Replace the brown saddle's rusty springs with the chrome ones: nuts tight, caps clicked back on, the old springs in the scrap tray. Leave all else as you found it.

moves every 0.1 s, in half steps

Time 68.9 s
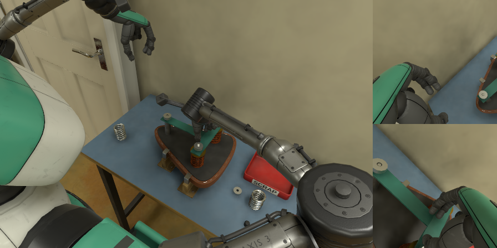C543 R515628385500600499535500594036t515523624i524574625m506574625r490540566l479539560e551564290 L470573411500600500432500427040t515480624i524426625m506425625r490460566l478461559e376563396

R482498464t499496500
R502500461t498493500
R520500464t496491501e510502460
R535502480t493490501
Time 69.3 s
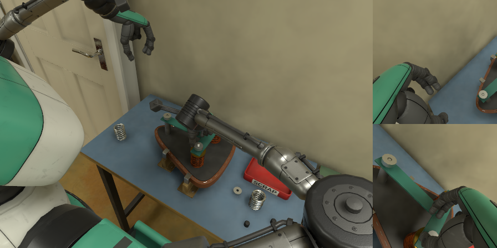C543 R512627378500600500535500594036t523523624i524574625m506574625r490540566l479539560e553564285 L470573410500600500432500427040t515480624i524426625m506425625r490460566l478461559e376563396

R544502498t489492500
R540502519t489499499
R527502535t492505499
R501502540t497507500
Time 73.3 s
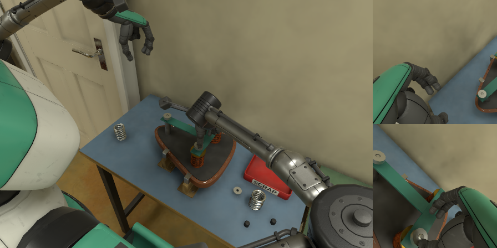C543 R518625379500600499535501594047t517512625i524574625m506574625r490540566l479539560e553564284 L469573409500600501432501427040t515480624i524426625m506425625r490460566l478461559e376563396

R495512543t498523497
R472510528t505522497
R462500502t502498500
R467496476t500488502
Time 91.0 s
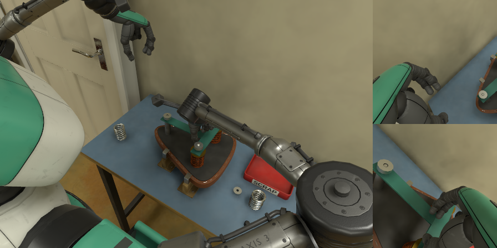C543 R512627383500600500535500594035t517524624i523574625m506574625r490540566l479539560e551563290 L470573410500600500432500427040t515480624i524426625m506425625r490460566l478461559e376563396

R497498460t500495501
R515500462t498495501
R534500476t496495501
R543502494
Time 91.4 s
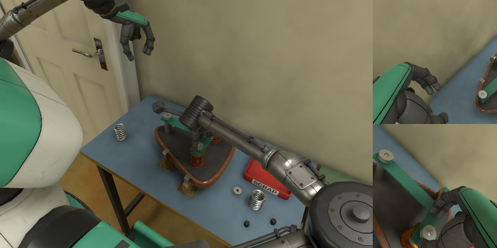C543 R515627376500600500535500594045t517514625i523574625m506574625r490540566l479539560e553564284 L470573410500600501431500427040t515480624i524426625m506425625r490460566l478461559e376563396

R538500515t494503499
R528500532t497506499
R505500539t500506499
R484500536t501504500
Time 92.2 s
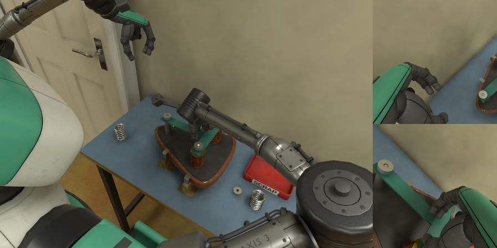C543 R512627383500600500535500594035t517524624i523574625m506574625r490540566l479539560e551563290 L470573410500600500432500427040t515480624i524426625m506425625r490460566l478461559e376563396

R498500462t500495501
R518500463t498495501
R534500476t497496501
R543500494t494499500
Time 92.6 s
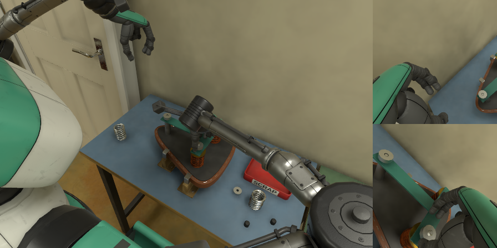C543 R514627377500600500535500594044t519515625i523574625m506574625r490540566l479539560e553564284 L470573410500600500432500427040t515480624i524426625m506425625r490460566l478461559e376563396

R538500515t494503499
R526502533t496506499e498498512
R505500539t500506499e492492529
R484498536t501504500e489490537
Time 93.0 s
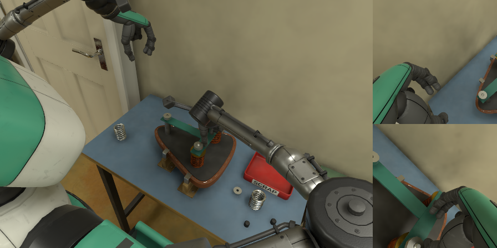C543 R519627383500600499535500594039t512520624i523574625m506574625r490540566l479539560e553565285 L470573410500600500432500427040t515480624i524426625m506425625r490460566l478461559e377563396

R469498521t503503500e489492532
R465500503t503501500e493494520
R470498484t502499500e498494501
R477498468t502496501e504496483
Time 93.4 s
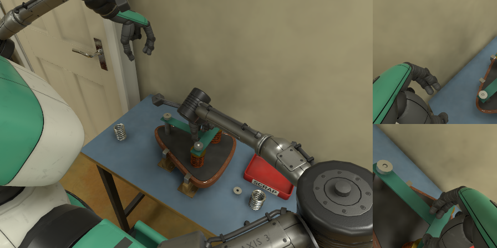C543 R512627383500600500535500594035t517524624i523574625m506574625r490540566l479539560e551563290 L470573410500600500432500427040t515480624i524426625m506425625r490460566l478461559e376563396

R495500461t500494501e510504470
R515500462t498494501e513506461
R519500467t496495500
R511502472t494499500
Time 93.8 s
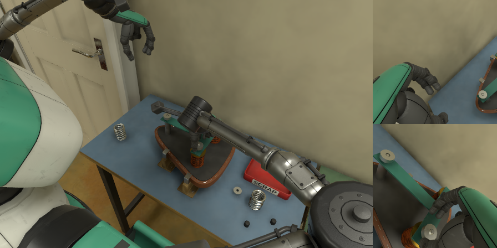C543 R513627376500600500535500594042t517517625i523574625m506574625r490540566l479539560e553564284 L470573410500600501431501427040t515480624i524426625m506425625r490460566l478461559e376563396

R500502483t496501500
Rt499502500
Rt501502500
hold
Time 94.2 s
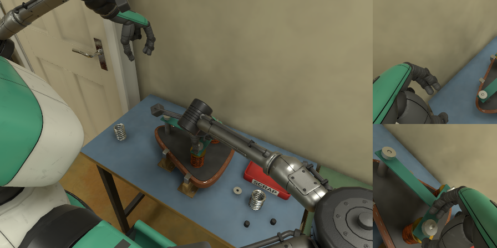C543 R513627374500600500535500594040t515518625i523574625m506574625r490540566l479539560e553564282 L470573410500600500432500427040t515480624i524426625m506425625r490460566l478461559e376563396

hold
hold
hold
R500502500
R500508500
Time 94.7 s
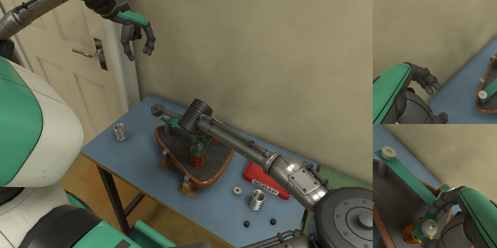C543 R513627374500600500535500594040t515519625i523574625m506574625r490540566l479539560e553564282 L470573410500600500432500427040t515480624i524426625m506425625r490460566l478461559e376563396

hold
R499504498
hold
R500500500
Rt500502500i500499500m500499500
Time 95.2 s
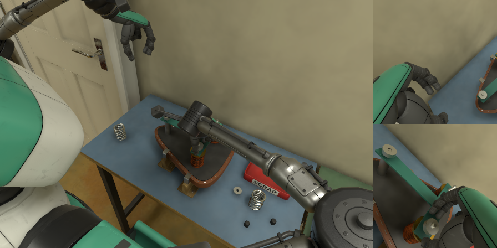C543 R513628374500600500535500594040t515519625i523574625m506574625r490540566l479539560e553565282 L470573410500600500432500427040t515480624i524426625m506425625r490460566l478461559e376563396

Rt500508500i500494500m500493500
R502500499t500513500i500488500m500488500
Rt500512500i500488500m500488500
Rt500503500i500489500
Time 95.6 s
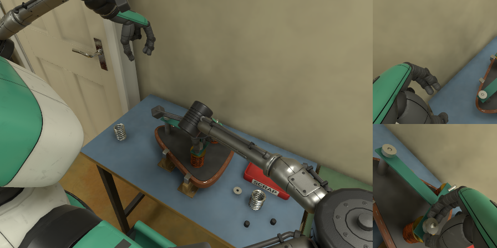C543 R513628374500600500535500594021t515527625i524564626m506562626r490540566l479539560e553565282 L470573410500600500432500427040t515480624i524426625m506425625r490460566l478461559e376563396

Rt501505498i500501499m500501499
Rt502515495i499497498m500498497r500500497l500500498
Rt503526490i498493496m499493495
Rt503527491i498491497r500500497l501500497
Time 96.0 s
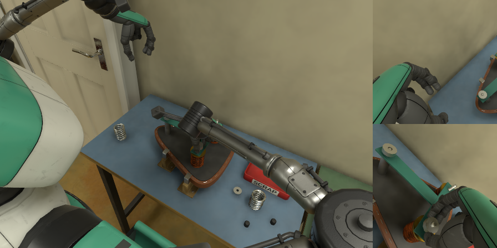C543 R513629373500600499535500594018t514529624i523564625m506561623r490540563l479539558e553565282 L470573410500600501431500427040t515480624i524426625m506425625r490460566l478461559e376563396

Rt504527491i499489497m499491497r500500497
Rt504525491i499488496r500500497l501500498
Rl500500498
Rt504526491r500500497l500500498
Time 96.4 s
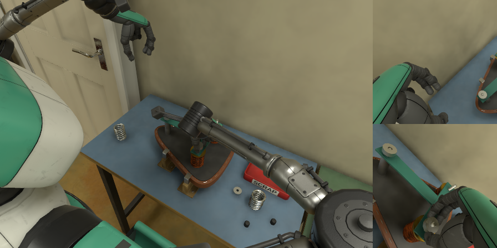C543 R513629373500600499535500594017t514529624i524563625m505560623r490540561l479539555e553565282 L470573410500600501432500427040t515480624i524426625m506425625r490460566l478461559e376563396

Rl500500498
hold
R501498504500476500500r500501498l500501498
R501498504500444500500
R503498503501424502500e510518460
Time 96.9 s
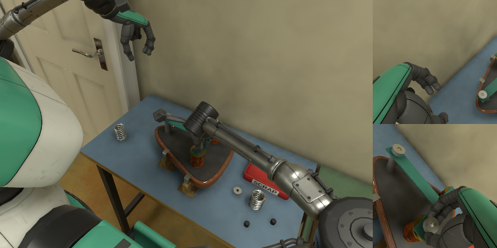C543 R513629374500600499517501599017t514529624i524563625m505560623r490541558l479540553e554567279 L470573410500600500432500427040t515480624i524426625m506425625r490460566l478461559e376563396

R503498501501416502500r499501499l500501499
R501498502503416501500
R501498502503416501500
R501498502501416502500t503525491i497487496r500501499l500501499
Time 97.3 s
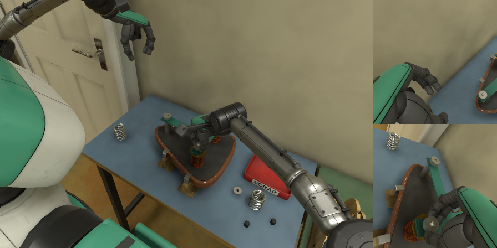C543 R513629374501600499466501594017t515530624i524564625m505560624r490541557l478541552e556572275 L470573410500600500432500427040t515480624i524426625m506425625r490460566l478461559e377563396

R500498500501416502500e501522534
R498498501501440504500
R498498501503472501500
hold
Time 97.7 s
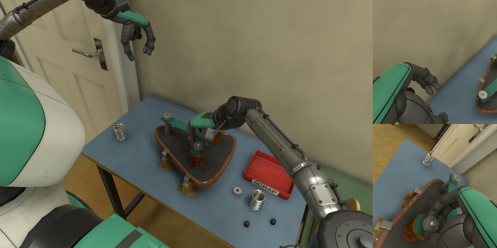C543 R513628374500600500426500567017t515530624i523565625m505560624r490542556l478542551e556575280 L470573410500600500432500427040t515480624i524426625m506425625r490460566l478461559e377563396

R500498500500498500500
hold
Rt502523491m500491495r500501500
Rt502521493i499487496m500492496
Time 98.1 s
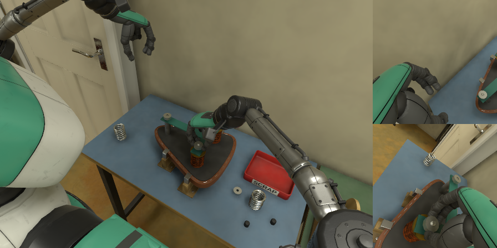C543 R513628374500600500425500566017t515530624i523565625m505560624r490542556l478542551e556575280 L470573410500600500432500427040t515480624i524426625m506425625r490460566l478461559e377563396

Rt501510497i499494498m500496498
R500498500t500499500i500501500m500500501r500499500
R500496500m500501500r500499500
R500496500500502500500t500499500i500502500m500502500
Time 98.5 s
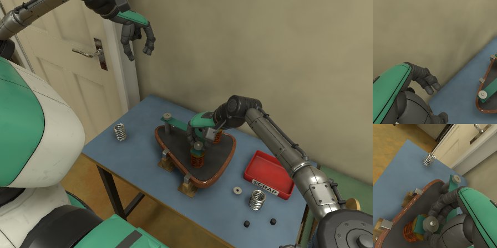C543 R513628374500600500425500566020t515528624i523566625m505561624r490542556l478542551e556575280 L470573410500600500432500427040t515480624i524426625m506425625r490460566l478461559e377563396

R500498500500528500500t500499500i500502500m500502500
R502500499499564498500t500497500i500504500m500504500
R501498497499584498500t500491500i500509500m500510501r500499504l501498502e496468469
R499496498500588500500i500507500m501510501l500499503
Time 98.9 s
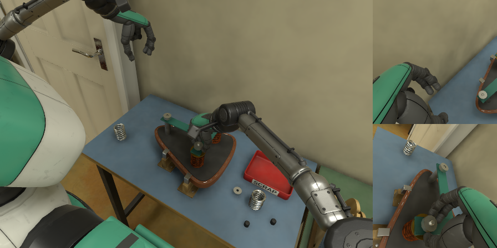C543 R514628374501600499454501589028t515525624i523571625m505566624r490542557l478542551e556572276 L470573410500600500431500427040t515480624i524426625m506425625r490460566l478461559e377563396

R497498499500586500500i500503500r500499507l501498506
R498500501500590500500r500499505l500499503e498496516
R499500503500596500500m500502500r500499504e496506540
R500500506502578499500m500501500r500500502l500500502
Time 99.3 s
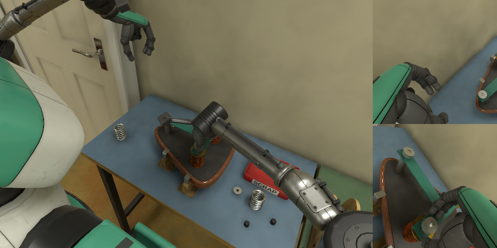C543 R513628374499600499517501598039t515519624i523574625m506574625r490540564l478540556e555569278 L470574410500600500432500427040t515480624i524426625m506425625r490460566l478461559e376563396

R501498513502542499500r500500502
R510502513i500501500
R527500513l500500502
R533498519t501503500
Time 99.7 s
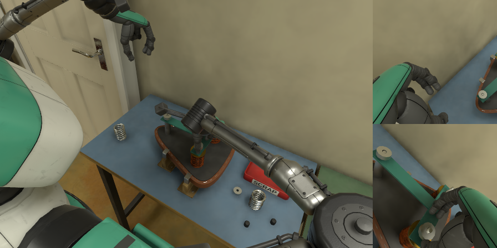C543 R516628376500600500535500594044t514515624i523574625m506574625r490540566l478540558e554569282 L470573410500600500432500427040t515480624i524426625m506425625r490460566l478461559e376563396

R528500532
R509500539t502505500l501499501
R487500537t503505500
R471498524
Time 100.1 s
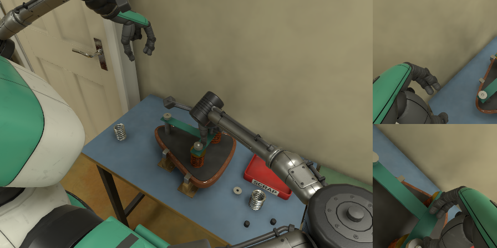C543 R519628384500600500535500594038t514521624i523575625m506574625r490540566l479539560e554569287 L470573410500600500432500427040t515480624i524426625m506425625r490460566l478461559e376563396

R462498506t503501500
R464498486t502499500
R475500469t500498500e499492492
R494500462t499496500
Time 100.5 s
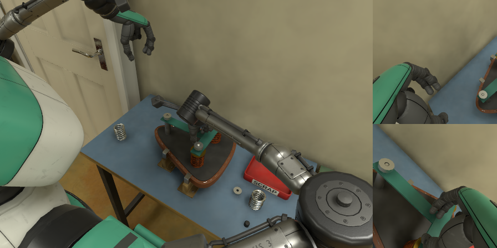C543 R512628383500600500535500594036t518524624i523575625m506574625r490540566l479539560e553568289 L470573410500600500432500427040t515480624i524426625m506425625r490460566l478461559e376563396

R511498463t497495500
R528498474t495495500
R541500490t494499500
R539500513
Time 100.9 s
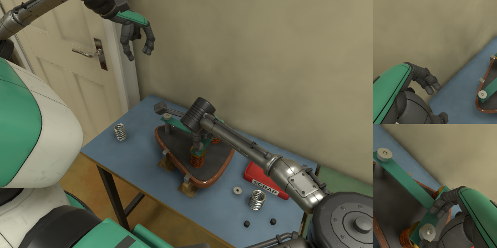C543 R516628376500600500535500594045t515514624i523575625m506574625r490540566l479539560e554569282 L470573410500600501431500427040t515480624i524426625m506425625r490460566l478461559e376563396

R530500531t497505500
R508500538t500504500
R487500537t501504500
R473498524t502503500e488488535
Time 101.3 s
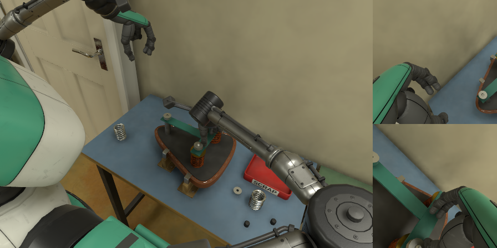C543 R519628383500600500535500594039t512520624i523575625m506574625r490540566l479539560e554569287 L470573410500600500432500427040t515480624i524426625m506425625r490460566l478461559e377563396

R464498508t503501500
R465498488
R473500470t503497500
R493500460t501495501
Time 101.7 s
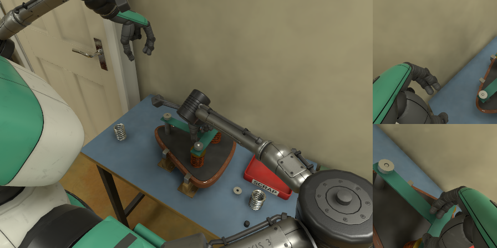C543 R512627383500600500535500594035t516525624i523575625m506574625r490540566l479539560e552567289 L470573410500600500432500427040t515480624i524426625m506425625r490460566l478461559e376563396

R513500461t498494501
R530500471t497495501
R541500490t494498500
R541500512t495502499
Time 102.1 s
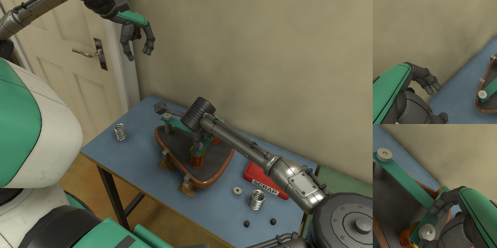C543 R516627376500600500535500594045t516514625i523575625m506574625r490540566l479539560e554569282 L470573410500600501431500427040t515480624i524426625m506425625r490460566l478461559e376563396

R530500531t497504499e496496512
R508500538t500506499
R487498537
R473498524t502503500
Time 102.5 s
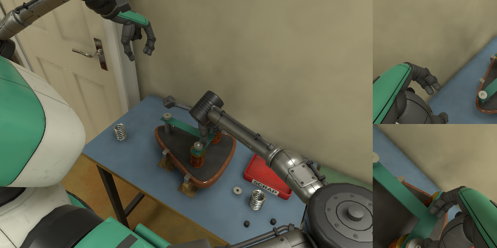C543 R519627383500600500535500594039t511520624i523575625m506574625r490540566l479539560e553568287 L470573410500600500432500427040t515480624i524426625m506425625r490460566l478461559e377563396

R464498506t503501500
R465498488t503500501
R474498472t502498501
R492500462t501495501
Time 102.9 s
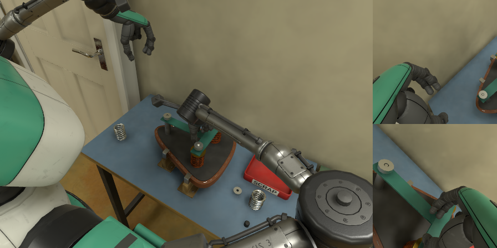C543 R512627382500600500535500594035t517524624i523575625m506574625r490540566l479539560e552568289 L470573410500600500432500427040t515480624i524426625m506425625r490460566l478461559e377563396

R513500461t498494501
R530500471t496495500e510502460
R541500490t494498500
R539498513t496502499
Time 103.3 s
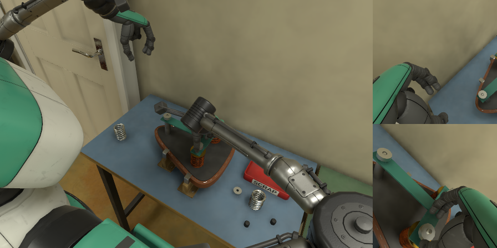C543 R515627376500600500535500594045t517515625i523575625m506574625r490540566l479539560e554568282 L470573410500600501431500427040t515480624i524426625m506425625r490460566l478461559e376563396

R528500532t498505499
R508500538t500505499
R489498537t501504500
R473498524t502503500
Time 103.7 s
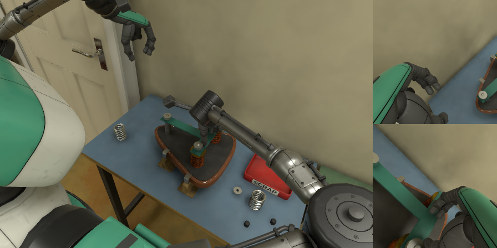C543 R519627383500600500535500594039t512520624i523575625m506574625r490540566l479539560e553569287 L470573410500600500432500427040t515480624i524426625m506425625r490460566l478461559e377563396

R462498508t503501501
R465498488t503499501
R475500469e499492492
R494500462t501495501
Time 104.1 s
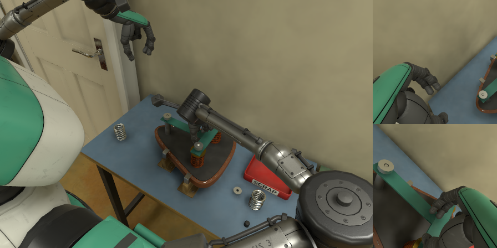C543 R512627382500600500535500594036t518523624i523575625m506574625r490540566l479539560e552567289 L470573410500600500432500427040t515480624i524426625m506425625r490460566l478461559e376563396

R513498461t498494500
R530500471t496495500
R541500490t493497499
R539500513t494502499
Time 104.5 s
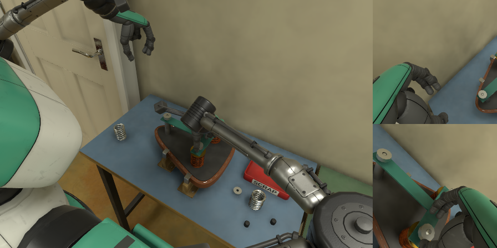C543 R515627376500600500535500594044t517515625i523575625m506574625r490540566l479539560e554568282 L470573410500600500432500427040t515480624i524426625m506425625r490460566l478461559e376563396

R527500530t497504499
R508500538t500504500
R489500537t501504500
R473500525t502503500e488488535
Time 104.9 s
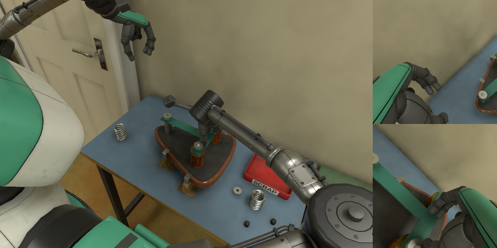C543 R519627383500600500535500594040t511520624i523575625m506574625r490540566l479539560e553569287 L470573410500600500432500427040t515480624i524426625m506425625r490460566l478461559e376563396

R462498506t503501501
R465498488t503499501
R476498471
R493500460t501495501
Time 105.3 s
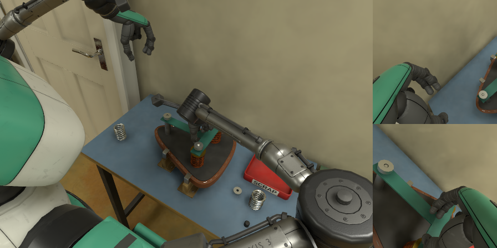C543 R512627382500600500535500594036t518524624i523575625m506574625r490540566l479539560e552567289 L470573410500600500432500427040t515480624i524426625m506425625r490460566l478461559e376563396

R512500459t498494500
R518500465t496495500
R513502473
R502502482t496501500
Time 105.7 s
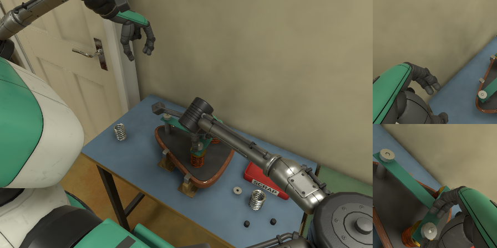C543 R513627375500600500535500594042t515517625i523575625m506574625r490540566l479539560e554568282 L470573410500600500431500427040t515480624i524426625m506425625r490460566l478461559e376563396

Rt499502500
Rt500502500
hold
hold
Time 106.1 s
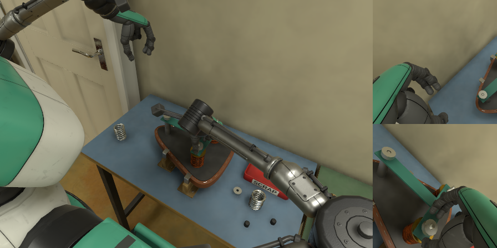C543 R513627374500600500535500594041t514519625i523575625m506574625r490540566l479539560e555569281 L470573410500600500432500427040t515480624i524426625m506425625r490460566l478461559e377563396

Rt501506500i500496500m500495500
hold
Rt500506500i500496500m500495500
Rt500505500i500496500m500495500
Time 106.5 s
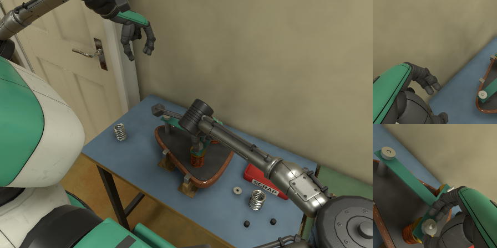C543 R513627374500600500535500594032t515523625i523571625m506569625r490540566l479539560e555569281 L470573410500600500432500427040t515480624i524426625m506425625r490460566l478461559e377563396

Rt500500499i500496500m500495500
Ri500496500m500495500
Ri500496500m500495500
Ri500496500m500495500
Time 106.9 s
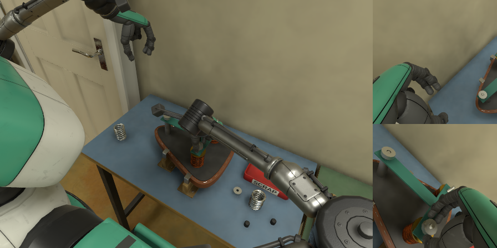C543 R513627374500600500535500594026t515523624i523566625m506563625r490540566l479539560e555569281 L470573410500600500432500427040t515480624i524426625m506425625r490460566l478461559e377563396

Rt500499500i500496500m500495500
Ri500495500m500495500
Ri500495500m500498500
Ri500495500m500501500
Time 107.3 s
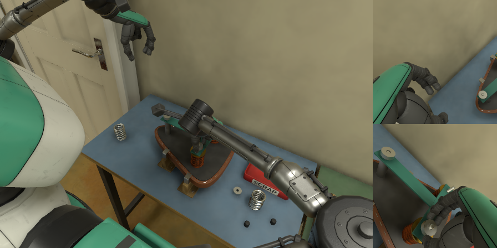C543 R513627374500600500535500594023t515522624i524561626m506559626r490540566l479539560e555569281 L470573410500600500432500427040t515480624i524426625m506425625r490460566l478461559e377563396

Rt500501500i500499500m500499499
Rt501508499i499497499m500496498l500500499
Rt501514498i499495498m500492498r500500497l500500497
Rt501513498m500493498l501500497
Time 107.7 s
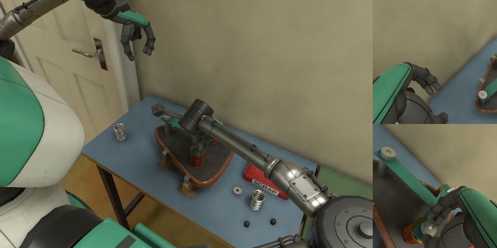C543 R513627374500600500535500594020t515524624i523560625m506558625r490540564l479539558e554569282 L470573410500600500432500427040t515480624i524426625m506425625r490460566l478461559e377563396

R499490498t501512498i499493498m500493498r500500497
R499476498r500500497l501501497
R499460498m499493497r500500497e494480496
R499446498
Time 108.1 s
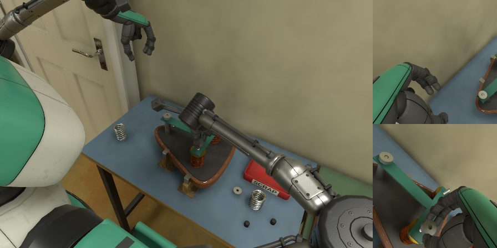C543 R513623374500600500535500594020t516524624i524560626m506558626r491540561l480540555e554567281 L470573410500600500432500427040t515480624i524426625m506425625r490460566l478461559e377563396

R506452489r500500497l500500498
R519476473
R534506455t500513497r500501497l500500498
R547532439500498500500t499512497l500501498
